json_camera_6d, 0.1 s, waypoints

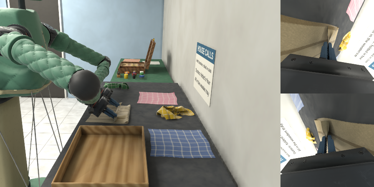R -151 130 1469, 81 56 18, -59 77 24, 6. L -150 75 1648, 81 57 17, 59 -77 -24, 3. Base. Camera 1431, 2 -96 -29
{"right": {"position": [-0.151, 0.130, 1.469], "rotation": [0.006, 0.295, -0.955, -0.590, 0.773, 0.235], "gripper": 0.006}, "left": {"position": [-0.150, 0.075, 1.648], "rotation": [0.006, -0.291, 0.957, 0.592, -0.770, -0.238], "gripper": 0.003}, "base": [0.000, 0.000, 0.000]}

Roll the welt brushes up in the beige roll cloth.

{"right": {"position": [-0.151, 0.130, 1.469], "rotation": [0.004, 0.294, -0.956, -0.594, 0.770, 0.234], "gripper": 0.006}, "left": {"position": [-0.150, 0.075, 1.649], "rotation": [0.005, -0.291, 0.957, 0.595, -0.768, -0.237], "gripper": 0.005}, "base": [0.000, 0.000, 0.000]}
